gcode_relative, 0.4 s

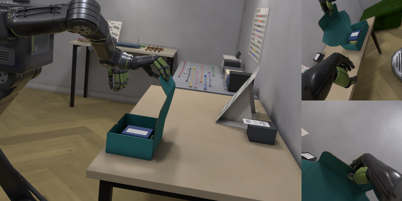R 588 -7 1041, 75 0 -67, 67 0 75, 0, tips 15 40 124, 24 53 125, 4 52 125, -12 52 122, -29 53 110. L 335 299 906, 0 1 -100, -70 71 1, 24, tips 15 -27 124, 21 -67 126, 3 -67 126, -13 -67 122, -28 -70 109. Base. Camera 659 -1289 1293, -9 96 -26, 99 12 11

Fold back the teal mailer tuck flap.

T1 G91 G1 X-0.7 Y1.2 Z-18.1 A0.0 B-15.6 C0.4 S0.0
T1 M100 (index) -0.6 0.9 1.2
T1 M100 (little) 1.3 0.4 -0.1
T2 G91 G1 X0.3 Y0.0 Z-0.1 A0.0 B0.0 C0.0 S24.7
